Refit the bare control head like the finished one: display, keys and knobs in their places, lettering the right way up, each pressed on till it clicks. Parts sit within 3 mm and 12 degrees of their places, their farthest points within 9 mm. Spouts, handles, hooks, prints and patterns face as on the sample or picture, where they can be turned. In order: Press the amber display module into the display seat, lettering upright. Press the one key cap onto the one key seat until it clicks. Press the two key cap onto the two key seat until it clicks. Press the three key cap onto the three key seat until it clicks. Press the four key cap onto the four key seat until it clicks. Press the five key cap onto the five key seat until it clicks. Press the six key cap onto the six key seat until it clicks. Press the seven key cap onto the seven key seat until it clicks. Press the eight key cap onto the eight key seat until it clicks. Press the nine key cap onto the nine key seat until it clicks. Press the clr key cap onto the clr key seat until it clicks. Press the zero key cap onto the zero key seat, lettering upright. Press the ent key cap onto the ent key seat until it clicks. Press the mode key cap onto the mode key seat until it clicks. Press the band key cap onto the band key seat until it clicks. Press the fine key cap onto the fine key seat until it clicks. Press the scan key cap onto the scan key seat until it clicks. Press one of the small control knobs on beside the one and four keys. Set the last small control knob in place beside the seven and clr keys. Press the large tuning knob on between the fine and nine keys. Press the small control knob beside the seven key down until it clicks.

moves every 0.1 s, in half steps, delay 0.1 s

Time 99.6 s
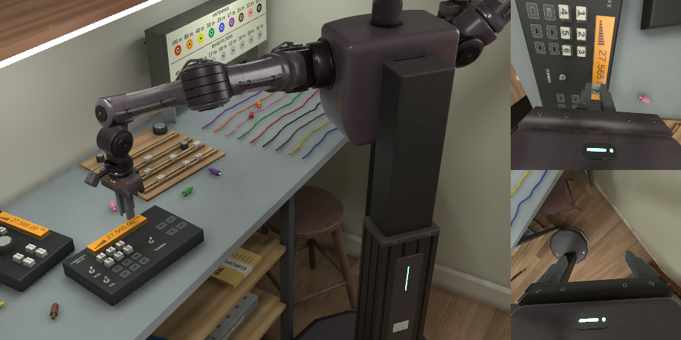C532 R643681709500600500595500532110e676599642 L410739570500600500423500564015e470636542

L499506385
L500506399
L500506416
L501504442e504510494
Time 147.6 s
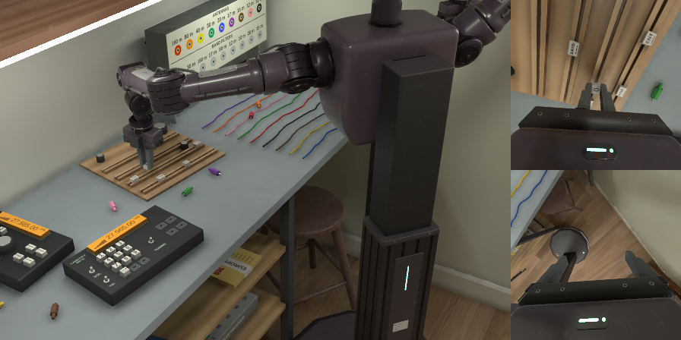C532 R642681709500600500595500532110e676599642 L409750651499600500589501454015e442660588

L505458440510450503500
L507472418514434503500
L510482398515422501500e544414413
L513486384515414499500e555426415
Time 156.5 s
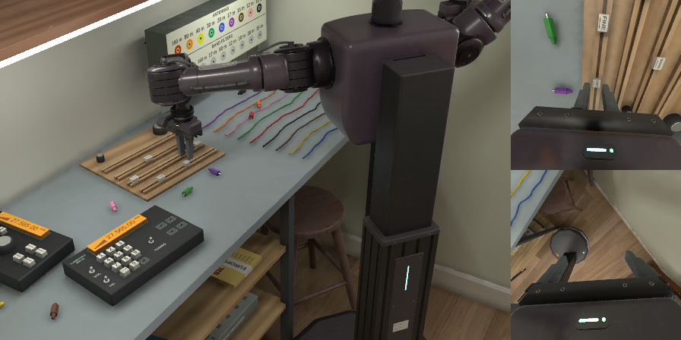C532 R643681709500600500595500532110e677599642 L438749662500600500423500564023e442657592

hold
L499500498
L497504499
L499512498501502497500
L499520498
L499522498500500500500
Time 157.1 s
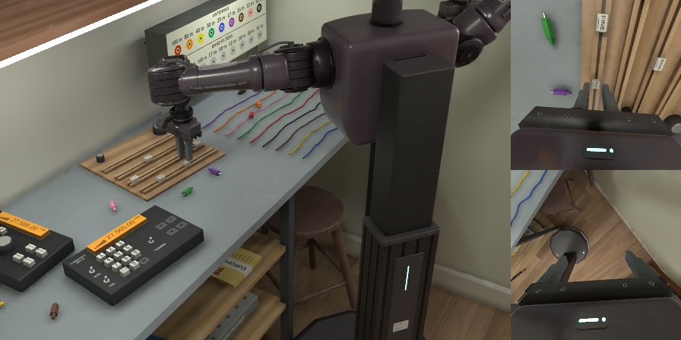C532 R643681709500600500595500532110e677599642 L437750662500600500423500564023e442657593

L501520497
L502512499
L502504499
hold
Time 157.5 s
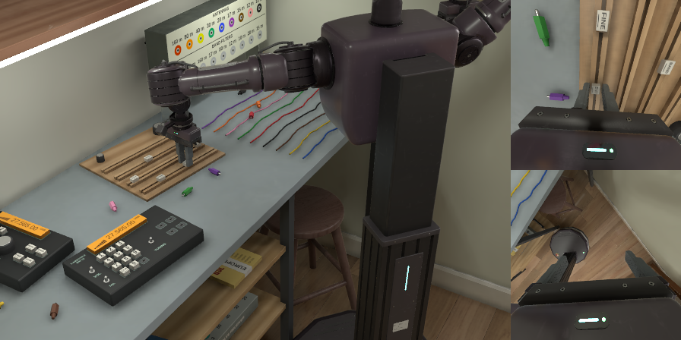C532 R643681709500600500595500532110e677599642 L437755662501600500423500564023e442658594

hold
L501498497500500500477
hold
hold
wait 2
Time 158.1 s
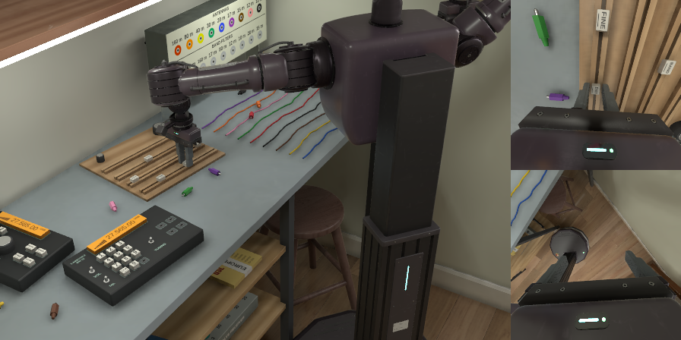C532 R643681709500600500595500532110e677599642 L437755662501600500423500564020e442658594

hold
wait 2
L502494499
L501486497
L500468494
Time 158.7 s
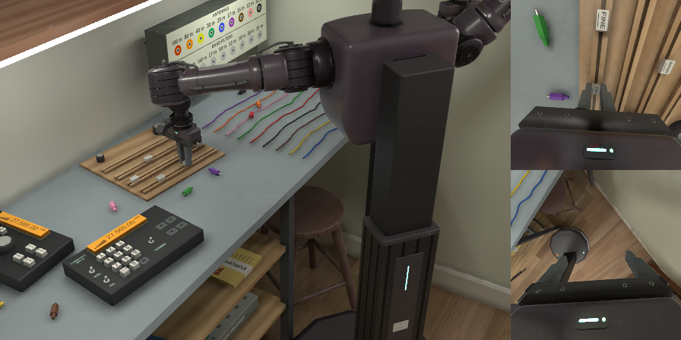C532 R643681709500600500595500532110e677599642 L437754662501600500423500564015e442658594

L500452489503500501500
L498444473505500502500
L497444452507500502500
L494456429511500500500
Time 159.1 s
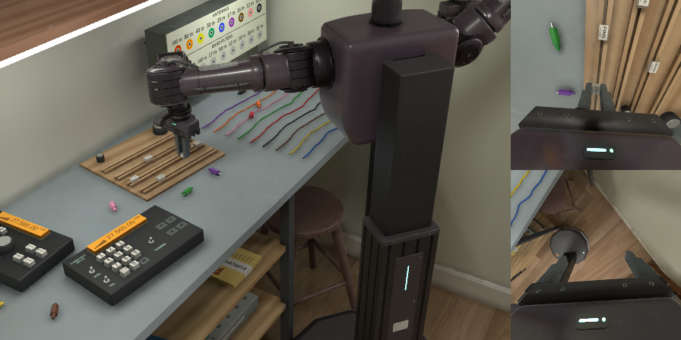C532 R643681709500600500595500532110e677599642 L436744658499600503423498564015e442655587

L492472407511500500500e535472390
L490484390511500502500e552476384
L489488382511500502500e568474382
L488492378509498501500e577472393
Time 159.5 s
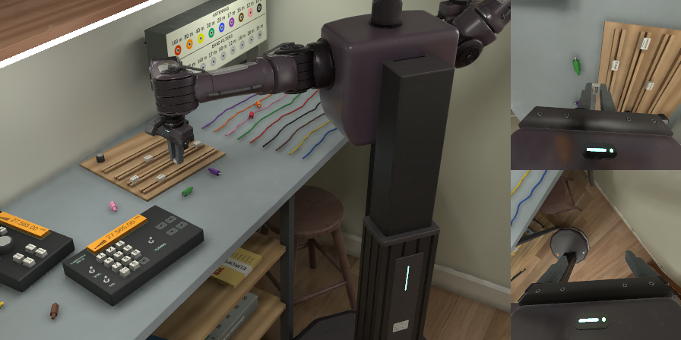C532 R643681709500600500595500532110e676600642 L434738636498599511423491564015e450649564

L488494374504498500500e581474409
L488494374504500500500e583474425
L488496374e583474436
L487500372e574476452
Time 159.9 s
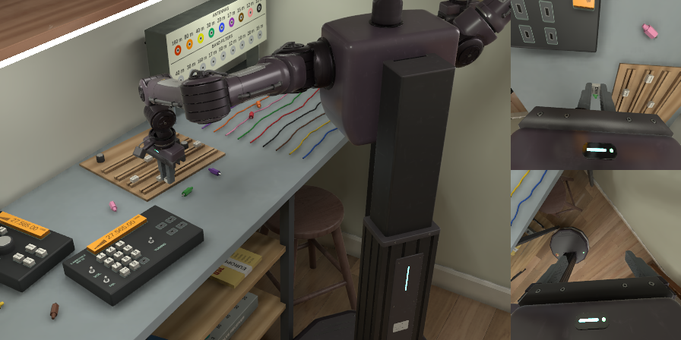C532 R643681709500600500595500532110e676599642 L431737609498599516423488563015e468643542

L489502369497500499500e564476465
L489502369494498500500e555476475
L489504371493498498500e541478484
L490506373491500499500e526478494
